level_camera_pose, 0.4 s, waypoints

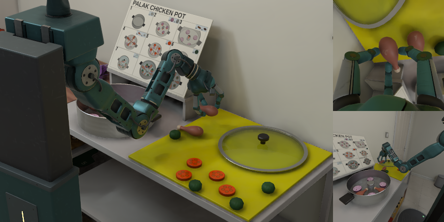R 159 870 1733, 29 94 19, -95 26 14, 43, tips 0 -31 152, 30 17 152, -21 12 150. Base. Camera 978, 0 46 89, 100 -1 0
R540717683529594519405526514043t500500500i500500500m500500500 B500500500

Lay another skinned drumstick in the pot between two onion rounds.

R515714678528594518405525517029t501511497i488488495m502500499
